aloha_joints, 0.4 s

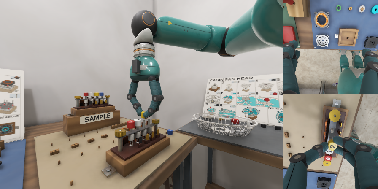R joints 89 98 -48 134 -74 91 49, 364 -284 111, 1 0 -100, -98 -21 -1, 8, tips 0 -12 144, 12 13 146, -12 14 146. L joints 140 90 -83 108 -60 106 -39, 423 285 272, 0 0 -100, 0 -100 0, 126, tips 0 75 145, 12 -74 147, -12 -74 147. Torso joints 394. Base. Head -46 1. Camera 160 -65 165, 70 -72 -2, -72 -70 0
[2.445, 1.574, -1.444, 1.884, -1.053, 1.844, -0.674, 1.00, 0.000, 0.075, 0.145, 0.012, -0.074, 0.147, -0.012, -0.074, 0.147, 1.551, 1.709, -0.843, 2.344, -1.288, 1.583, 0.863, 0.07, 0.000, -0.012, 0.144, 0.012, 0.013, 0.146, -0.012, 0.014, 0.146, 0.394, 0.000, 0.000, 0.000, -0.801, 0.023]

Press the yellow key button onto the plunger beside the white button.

[2.444, 1.573, -1.444, 1.883, -1.054, 1.844, -0.675, 1.00, 0.000, 0.075, 0.145, 0.012, -0.074, 0.147, -0.012, -0.074, 0.147, 1.564, 1.653, -0.859, 2.308, -1.292, 1.643, 0.877, 0.00, 0.000, 0.006, 0.135, 0.012, -0.004, 0.139, -0.012, 0.000, 0.139, 0.394, 0.000, 0.000, 0.000, -0.799, 0.025]
